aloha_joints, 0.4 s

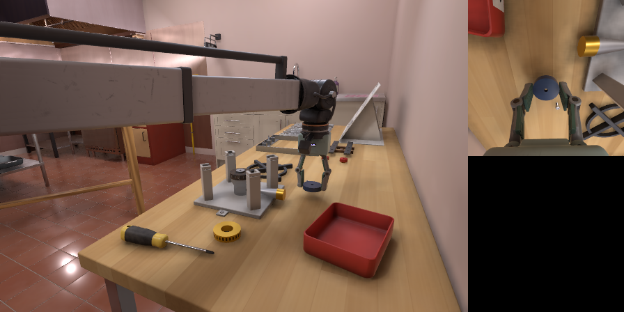R joints 26 86 238 237 0 -87 -25, 890 -406 42, 0 0 -100, 2 100 0, 47. Torso joints 638. Base. Camera 239 -508 311, 85 44 -28, 44 -90 -4
[0.450, 1.509, 0.238, 0.237, 0.001, -1.511, -0.430, 0.49, 0.638, 0.000, 0.000, 0.000]

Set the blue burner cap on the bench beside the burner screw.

[0.450, 1.482, 0.239, 0.238, 0.000, -1.482, -0.430, 0.39, 0.638, 0.000, 0.000, 0.000]
